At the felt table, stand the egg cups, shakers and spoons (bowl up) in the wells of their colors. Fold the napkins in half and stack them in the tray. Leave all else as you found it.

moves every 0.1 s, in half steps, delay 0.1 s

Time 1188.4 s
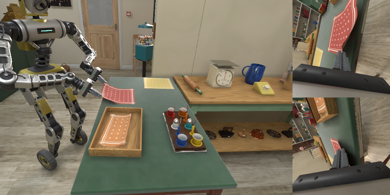C527 R429619485583556505444583496001e327577439 L425619539579552468444583497002e371585629

R515448496502500496500 L514448493500500496500
R515448491500500496500 L517448492
R516448489500500496500 L517450490500500496500
R516450489500500496500 L516450489501502494500
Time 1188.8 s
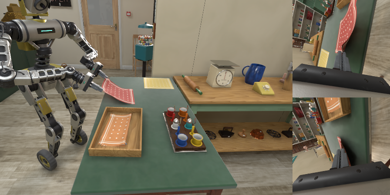C527 R432607484584553505447585497001e330573436 L428608538580550468446584497002e375584628

R516450487500502496500 L515450487501502494500
R516450487501502494500 L517450486501500494500e528498481
R517450486501500494500 L518450484500500496500e528498480
R515450485501500494500 L518450484500500496500
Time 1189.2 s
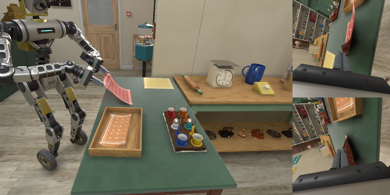C527 R436597482586550505450587497001e332569434 L432597535582546467450587497002e380584625

R514450482501502494500 L516450483501502494500
R512450481501502494500 L514450482501502494500
R509450480501502494500 L512452481501502494500
R503452477 L508452477501502494500
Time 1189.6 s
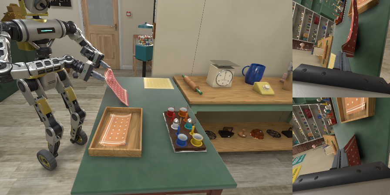C527 R438586478589546504454589498001e333564431 L435586531584543466453588498002e385584619

R499454473500502496500 L503452473501502494500
R496454470501502494500 L500454470501502494500
R492456468501502494500 L496456468501502494500
R490456467501504494500 L495456467501504494500
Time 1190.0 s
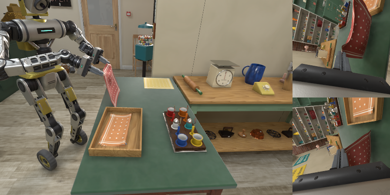C527 R438576472590543503457590499001e331560428 L435576525585540465457590499002e390585611

R489456469501504494500 L494458469500504496500
R485460469500504496500 L492460468500504496500
R481460468500502496500 L488460468501502494500
R477462468501502494500 L482462471501502494500
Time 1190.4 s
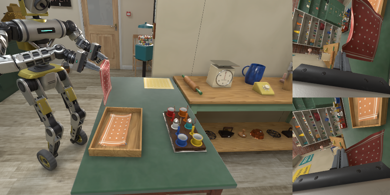C527 R435567465592539500461592500001e327556424 L434567518585537463461592501002e394586601

R473464471501502494500 L476464470500502496500
R468468473500502496500 L471468472500502496500
R465472476499502497500 L467472475500502496500
R466478479501502498500 L469478480
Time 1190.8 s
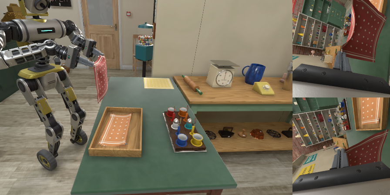C527 R429559459593536499464593500001e320552419 L428560512586534462464593501002e396586589

R470482483501502498500 L472482484499502497500
R478488486 L480486487
R484490491499500497500 L484490491
R491494496
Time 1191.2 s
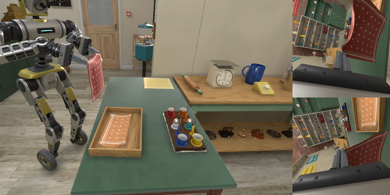C527 R423556455594535498465594501001e313549417 L423556509586532461465594501002e396586581

L496498498
L500500500
hold
hold
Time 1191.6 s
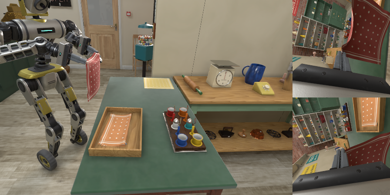C527 R422555455594534498466594501001e311549416 L422555509586532461465594501002e396586580

hold
hold
hold
hold
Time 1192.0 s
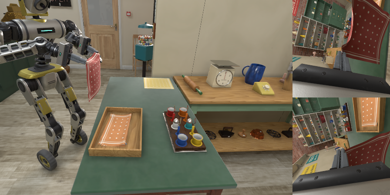C527 R422555455594534498466594501001e311549416 L422555509586532461465594501002e396586580

hold
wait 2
B504500500
B512500500
B524500500
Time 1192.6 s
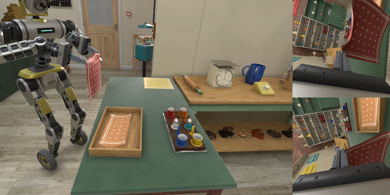C527 R422555455594534498466594501001e312549416 L422555509586532461465594501002e397586580

R503502497 L503502497 B537500500
B548500500
B556500500
B561500500
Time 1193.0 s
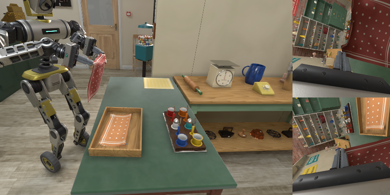C527 R435555448594534498466594501001e325549410 L435555502586532461465594501002e410586573

B564500500
B564500500
B562500500
B557500500
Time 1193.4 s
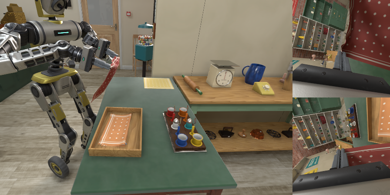C527 R460555436594534498466594501001e349549397 L460556489586532461465594501002e434586561

B550500500
B540500500
B528500500
B515500500
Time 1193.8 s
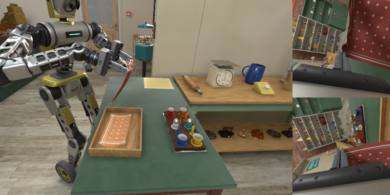C527 R480555426594534498466594501001e368549387 L480556479586532461465594501002e453586551

hold
hold
hold
hold
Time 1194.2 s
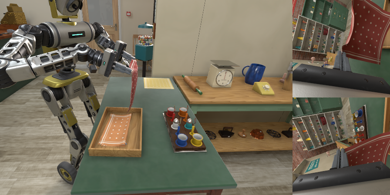C527 R482555424594534498466594501001e372549385 L482555478586532461465594501002e457586549

hold
hold
hold
hold
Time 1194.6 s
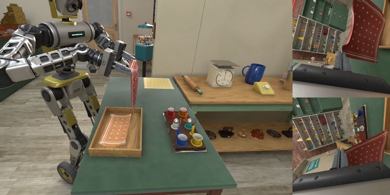C527 R482555424594534498466594501001e372549385 L482555478586532461465594501002e457586549

hold
hold
hold
hold
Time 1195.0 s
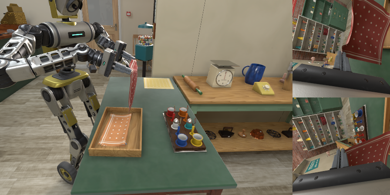C527 R482555424594534498466594501001e372549385 L483555478586532461465594501002e457586549

hold
hold
hold
hold
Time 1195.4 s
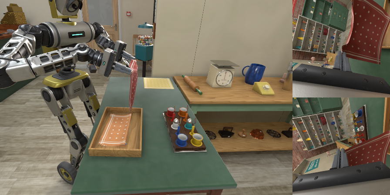C527 R483555424594534498466594501001e372549385 L483555478586532461465594501002e457586549

hold
R493500491 L493500491
R486500481 L486502481
R478500471 L480502472
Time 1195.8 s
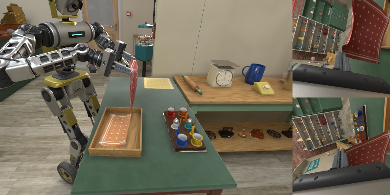C527 R482555423594534498466594501001e371549385 L482556477586532461465594501002e457586548

R474502465 L474502465
R471502461 L471502461e476508455
R469502460 L470504459e461516455
R469502460 L470504459e454518456
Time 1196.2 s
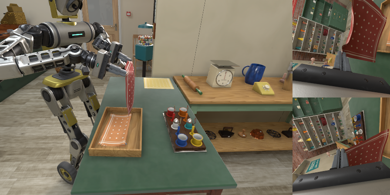C527 R477555416594534498466594501001e362545383 L477556470586532461465594501002e454586540

R470502459500502500500 L469504460e453516458
R470502459 L471504461e449516461
R468502458 L472504459e451512463
R467504460 L469504460e462504466
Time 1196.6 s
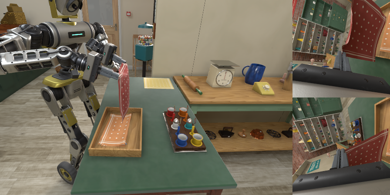C527 R470556407594534497466594501001e351541383 L471557461586532461465594501002e443590530

R467506460 L467506460500502500500
R467508462502500501500 L466510463
R466510463501500503500 L465514465
R463514469 L463518469499500502500
